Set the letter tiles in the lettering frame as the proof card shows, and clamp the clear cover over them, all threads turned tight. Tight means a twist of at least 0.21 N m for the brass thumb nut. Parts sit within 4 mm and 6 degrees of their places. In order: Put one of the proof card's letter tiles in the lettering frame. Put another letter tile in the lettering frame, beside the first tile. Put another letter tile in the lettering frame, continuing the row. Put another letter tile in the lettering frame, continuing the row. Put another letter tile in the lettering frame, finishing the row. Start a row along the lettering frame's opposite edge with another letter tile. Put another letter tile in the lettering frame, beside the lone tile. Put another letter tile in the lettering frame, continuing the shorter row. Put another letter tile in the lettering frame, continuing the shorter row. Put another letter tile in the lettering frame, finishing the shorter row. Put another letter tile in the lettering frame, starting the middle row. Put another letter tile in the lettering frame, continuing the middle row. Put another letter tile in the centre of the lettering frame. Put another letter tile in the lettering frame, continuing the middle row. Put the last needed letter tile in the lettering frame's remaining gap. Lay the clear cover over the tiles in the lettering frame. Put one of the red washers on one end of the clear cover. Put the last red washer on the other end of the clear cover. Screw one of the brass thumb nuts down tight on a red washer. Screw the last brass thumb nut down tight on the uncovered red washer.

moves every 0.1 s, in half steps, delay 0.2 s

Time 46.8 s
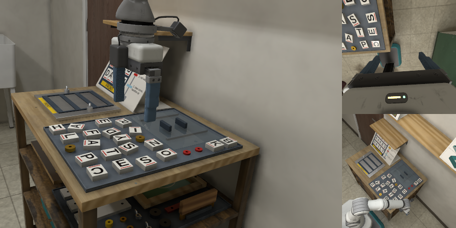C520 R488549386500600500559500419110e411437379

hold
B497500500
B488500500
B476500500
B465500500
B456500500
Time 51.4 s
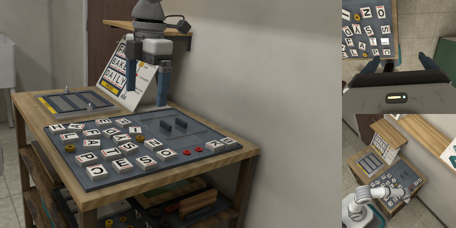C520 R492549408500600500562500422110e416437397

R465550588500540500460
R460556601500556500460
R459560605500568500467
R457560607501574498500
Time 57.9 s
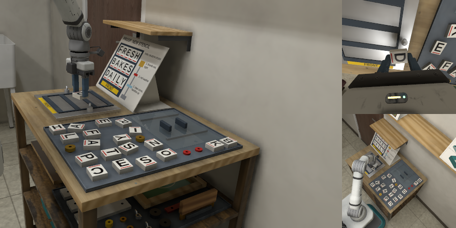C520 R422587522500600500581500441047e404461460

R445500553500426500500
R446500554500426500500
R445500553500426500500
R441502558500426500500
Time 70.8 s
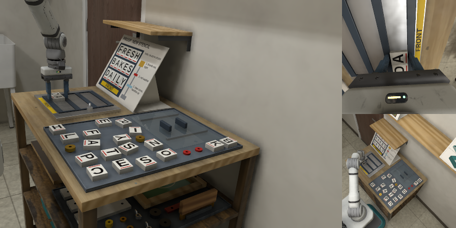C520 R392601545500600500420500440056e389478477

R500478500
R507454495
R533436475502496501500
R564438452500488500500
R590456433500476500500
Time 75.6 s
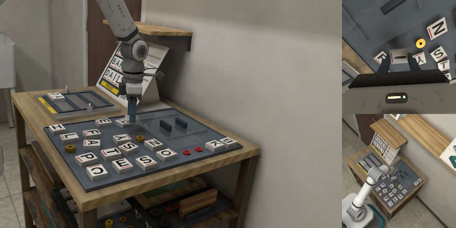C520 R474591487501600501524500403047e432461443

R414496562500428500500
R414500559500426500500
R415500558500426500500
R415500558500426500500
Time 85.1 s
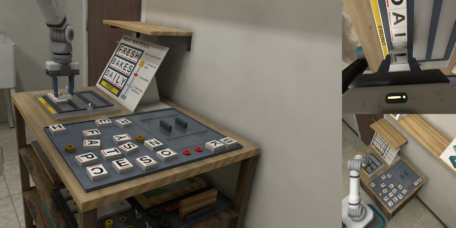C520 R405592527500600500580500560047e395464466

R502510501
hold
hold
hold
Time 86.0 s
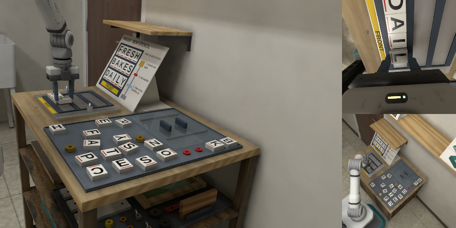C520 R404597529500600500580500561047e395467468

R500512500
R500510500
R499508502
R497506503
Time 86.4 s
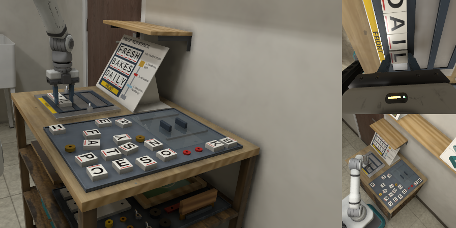C520 R404600529500600500580500561047e395469470

R497502503
R499500502500500500510
R499500502500500500509
hold
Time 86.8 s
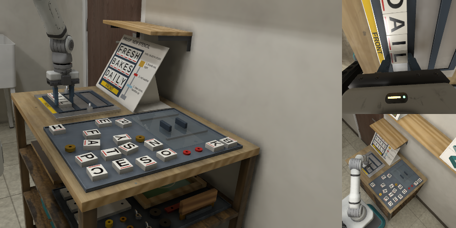C520 R404601530500600500580500560047e395470471

hold
hold
hold
R501476498
R506454492
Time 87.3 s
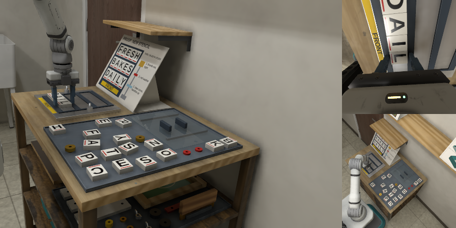C520 R404601530500600500580500560056e395470471

R529438470
R555440444500502500500
R580456423500504500500
R591476409500504500500
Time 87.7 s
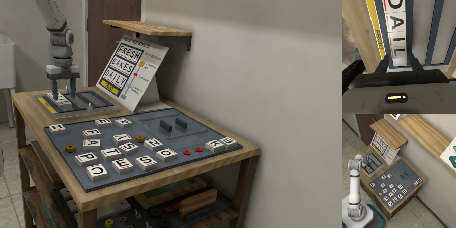C520 R406594528500600500580500561056e396465466

R597492406498504499500
R597498406498506499500
R597500406498506499500
R597500406500506500500
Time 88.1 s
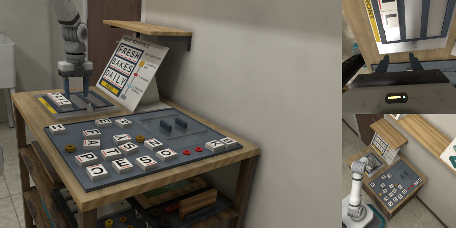C520 R424587510500600501581500558056e405456455

R597500406500506500500
R598500404498506499500
R598502404498506499500
R595506407498504499500
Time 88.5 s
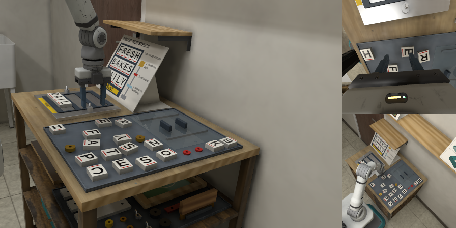C520 R444587491500600501584500555056e416453445

R587516414498504499500
R575524427
R553530450
R531530471
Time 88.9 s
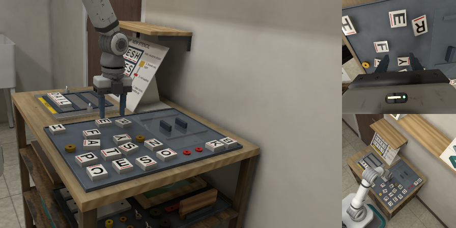C520 R464589473500600501586500552056e427453436

R513526487
R507518495
hold
hold
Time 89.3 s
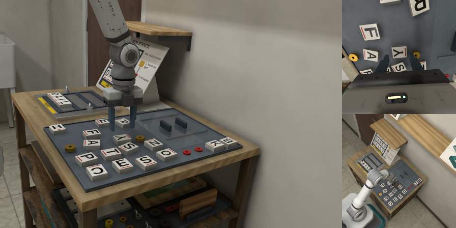C520 R471594465500600500586500551056e434456434

hold
hold
R500500500
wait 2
R499514502
R499528502
R499532502
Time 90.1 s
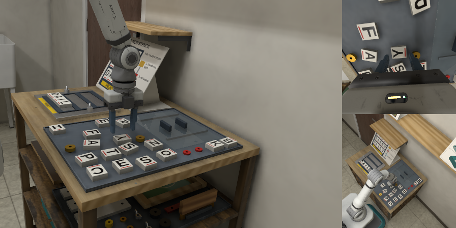C520 R472596465500600500586500551056e435457435

R500528500
R500518500
R500512500
hold
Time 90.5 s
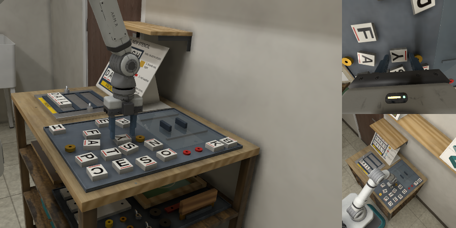C520 R471601466500600500586500551056e437460437

hold
R500498500500500500483
hold
hold
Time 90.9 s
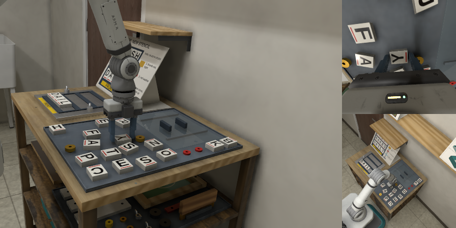C520 R472603466500600500586500551056e438462438

hold
hold
hold
R498478499
R495454503500504500500
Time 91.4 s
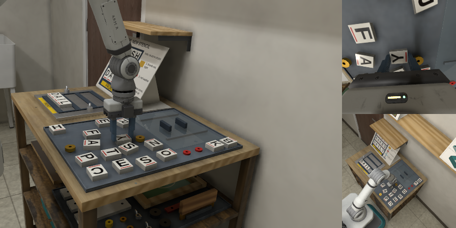C520 R472603466500600500586500551047e438462438

R474434523500518500500
R453432542500536500500
R443450552499554502500
R445472549500566503500
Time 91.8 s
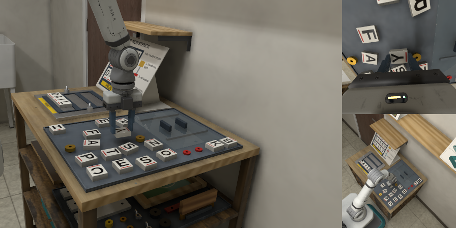C520 R470595467501600500588499547047e433456436

R454488545502572501500
R456494542502574501500
R457498540500576500500
R457498540500576500500
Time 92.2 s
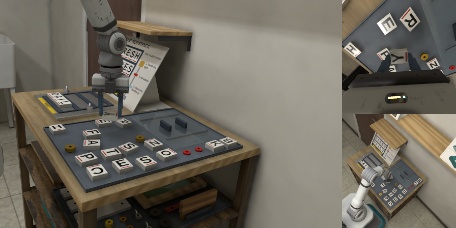C520 R459588477500600500600500505047e424452438

R457500540502576501500
R456500539502574501500
R457500540502574501500
R456498542500574500500
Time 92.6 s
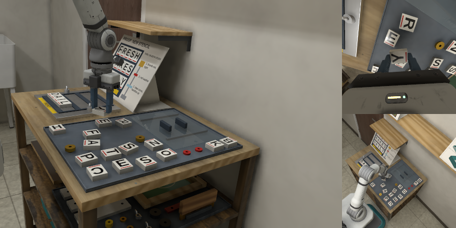C520 R450587485500600500588500453047e419452442

R456498542500576500500
R457498540502576501500
R457500537502576501500
R456500539502574501500
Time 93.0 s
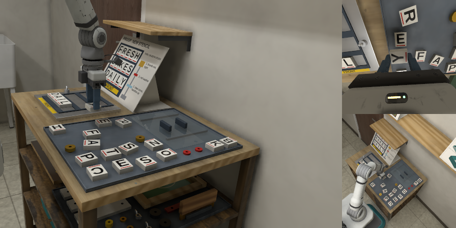C520 R441587494500600500552500415047e414453446

R456500542500574500500
R457500540500574500500
R457500540500576500500
R457500540502576501500
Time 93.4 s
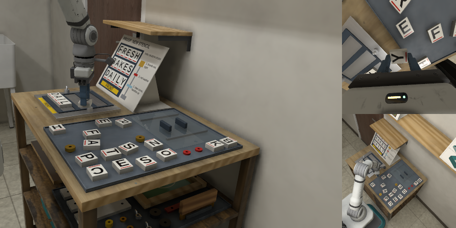C520 R432587502500600500501500400047e409454450

R455502540502574501500
R452506544502572501500
R446514551500566500500
R443522554500554500500
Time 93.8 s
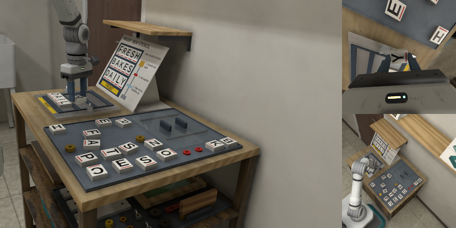C520 R423588510500600500450500413047e404456455

R455528540500534500500
R471528526
R488522511502504501500
R496518505
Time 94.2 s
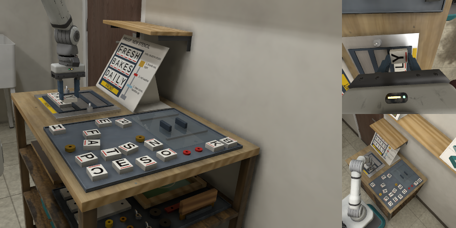C520 R412592520500600500421500438047e399461462

R499510502
hold
hold
hold
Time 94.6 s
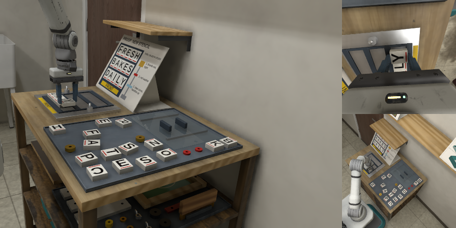C520 R410596521500600500420500440047e399464465

hold
R500506500
R500514500
R500518500
R500518500
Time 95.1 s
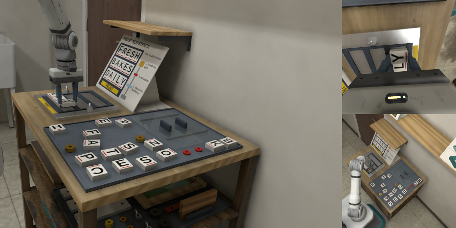C520 R410597521500600500420500440047e399464465

R500514500
R500510500
R500506500
R500504500
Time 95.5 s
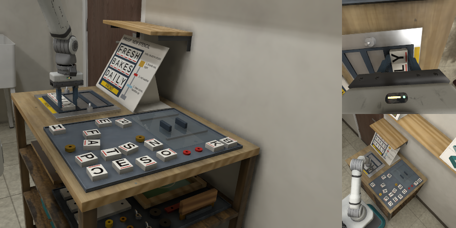C520 R410600521500600500420500440047e399466467

hold
R500500500500500500510
R500500500500500500509
hold
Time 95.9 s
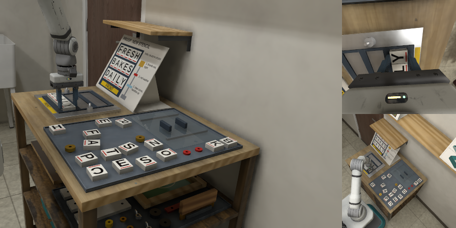C520 R410601521500600500420500440047e399467467

hold
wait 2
R501478498
R503456493
R521440468
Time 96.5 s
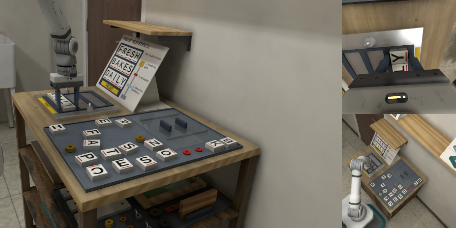C520 R410601521500600500420500440056e399467467

R542440439500502500500
R562456411500504500500
R570476397500506500500
R574492392498508499500
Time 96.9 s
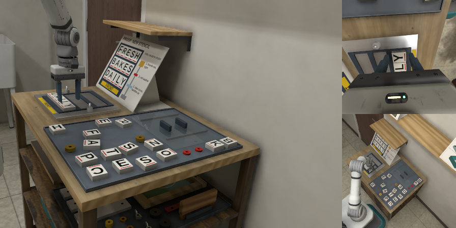C520 R414591515500600501420500440056e401459459

R574498392498508499500
R574502392498506499500
R572508394498506499500
R565516403498506499500
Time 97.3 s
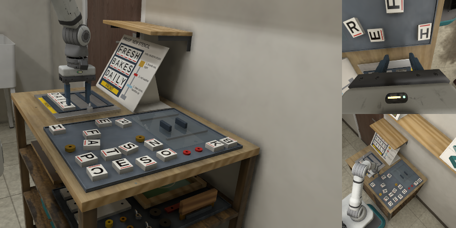C520 R429587494500600501417500444056e408451447

R555526419
R540530445
R524530468
R508524486
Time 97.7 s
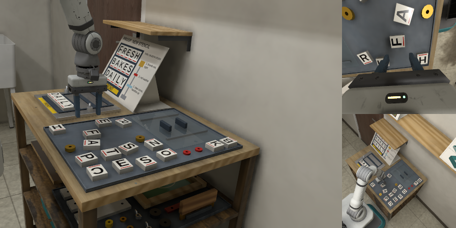C520 R443590475500600501415500447056e417450439

R504516495
R501508498
hold
hold
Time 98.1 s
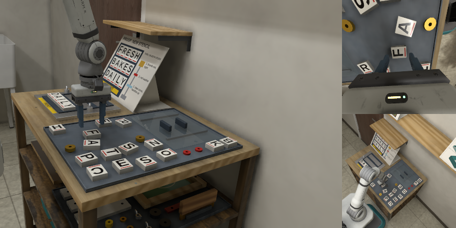C520 R446595470500600500415500447056e421452439

hold
hold
R500514500
R500528500
R500532500
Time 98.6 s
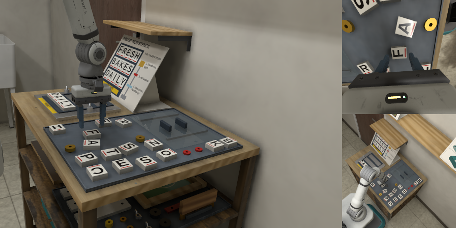C520 R446596470501600500415500447056e422452440

R500526500
R498518499
R498512499
hold
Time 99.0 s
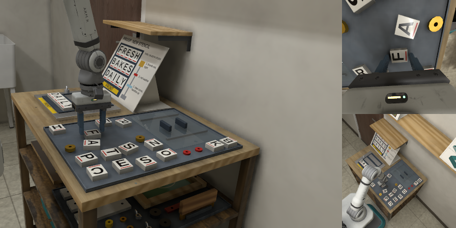C520 R446602470500600500415500447056e424456443

hold
R500498500500500500483
hold
hold
hold
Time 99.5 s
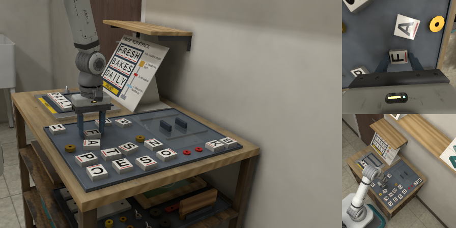C520 R446603470500600500415500447056e425457444

R500500500
hold
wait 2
R499476502
R498452509
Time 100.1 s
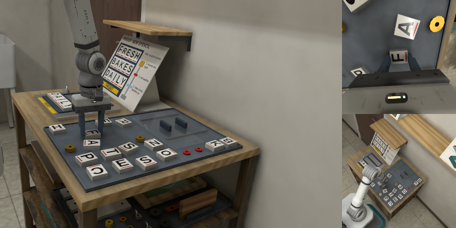C520 R446603470500600500415500447047e425457444

R488432537
R478432572
R468448603499498502500
R463472622
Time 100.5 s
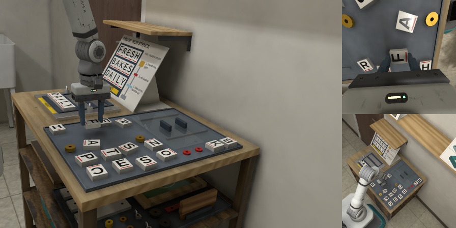C520 R445593475501600500415501447047e420452441

R461490631502496501500
R460498632
R461498631502496501500
R461500631502496501500
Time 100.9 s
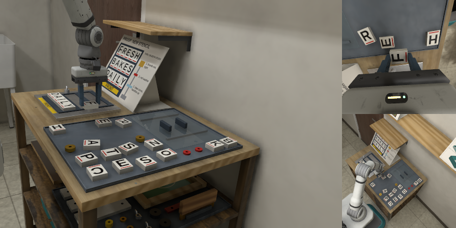C520 R437587500500600500416500445047e412454448

R460500632501496498500
R460500632501496498500
R461500631502496501500
R463502629502496501500
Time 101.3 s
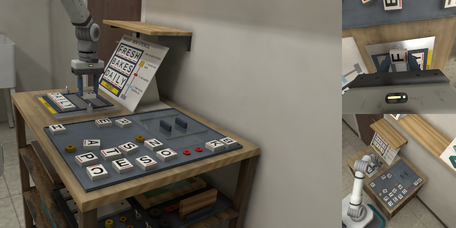C520 R428587527501600499418500443047e408463461

R461502631502496501500
R460504629501496498500
R465514620
R471524603503498500500
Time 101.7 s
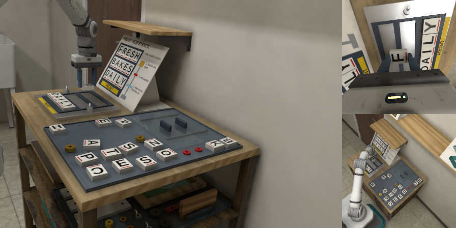C520 R420587554500600499419499441047e403478475

R481532572
R490530541
R495526519
R498518509
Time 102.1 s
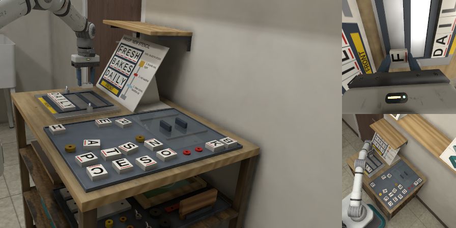C520 R414593572500600500420500440047e400499486

R500510503500500500500
hold
hold
hold
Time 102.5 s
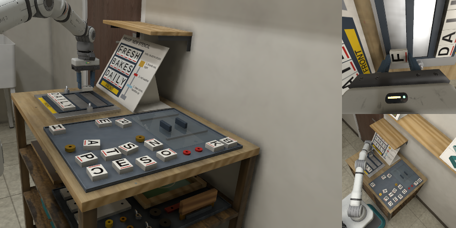C520 R414596574500600500420500440047e400504488

hold
R498508499
R498516499499500502500
R498520499
R500518500
R500514500
